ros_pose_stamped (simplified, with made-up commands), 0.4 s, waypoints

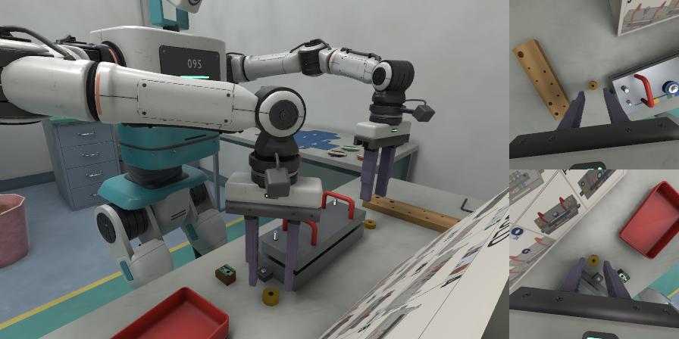R 523 -222 44, 0 0 -100, -91 -41 0, 44. L 598 113 90, 0 0 -100, -41 -91 0, 44. Base. Camera 699 -528 344, -53 78 -32, 82 57 1
right_pose: {position: {x: 0.5230, y: -0.2223, z: 0.0443}, orientation: {x: -0.838, y: 0.545, z: 0.000, w: 0.001}}
right_gripper: {position: 0.0437}
left_pose: {position: {x: 0.5981, y: 0.1127, z: 0.0896}, orientation: {x: -0.978, y: 0.211, z: 0.000, w: 0.000}}
left_gripper: {position: 0.0439}
base: {forward: 0.0000, left: 0.0000, turn_left: 0.000}

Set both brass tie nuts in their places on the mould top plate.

right_pose: {position: {x: 0.5226, y: -0.2215, z: 0.0439}, orientation: {x: -0.838, y: 0.546, z: -0.002, w: 0.002}}
left_pose: {position: {x: 0.5998, y: 0.1138, z: 0.0456}, orientation: {x: -0.999, y: -0.047, z: 0.001, w: 0.000}}
